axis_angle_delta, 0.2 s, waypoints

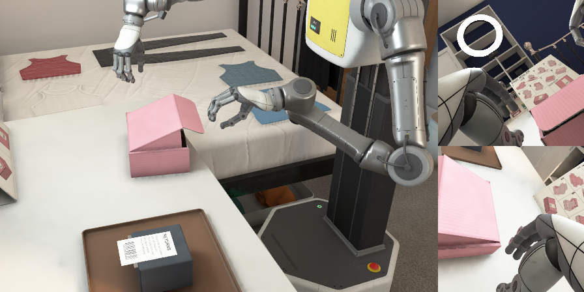R 662 -224 962, -14 -8 -99, 72 67 -16, 47, tips 13 19 134, 25 82 135, 6 82 136, -11 83 131. L 513 130 945, 70 -14 -70, -69 13 -71, 30, tips 15 -29 133, 25 -75 135, 6 -75 135, -11 -76 131. Base. Camera 949 1263 1578, -31 -80 -51, -94 35 1

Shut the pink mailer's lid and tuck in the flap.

right position: 1.4 1.0 0.0; rotation: -0.73 0.68 0.00 3.5; gripper: 5.0; thumb: 0.0 -0.2 0.0; index: 0.0 0.2 0.0; middle: 0.0 0.2 0.0; ring: 0.0 0.2 0.0
left position: -1.4 -2.7 -1.6; rotation: -0.12 -0.90 0.42 9.5; gripper: 3.4; thumb: -0.1 0.4 0.1; index: 0.0 0.0 0.1; middle: 0.0 0.0 0.0; ring: 0.0 0.0 0.0
base: 0.0 0.0 0.0
